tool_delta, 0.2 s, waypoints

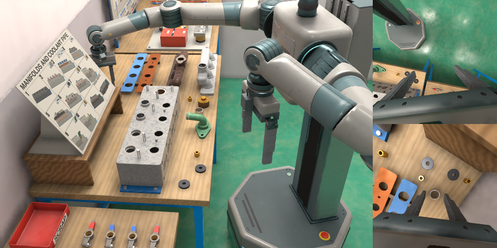R -414 930 1544, 0 100 0, -97 0 -25, 60. L 159 680 810, 0 100 0, 25 0 -97, 128. Base. Camera 970, -3 60 80, 100 4 0

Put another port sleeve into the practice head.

R500500515500500500500 L500500500 B500500500
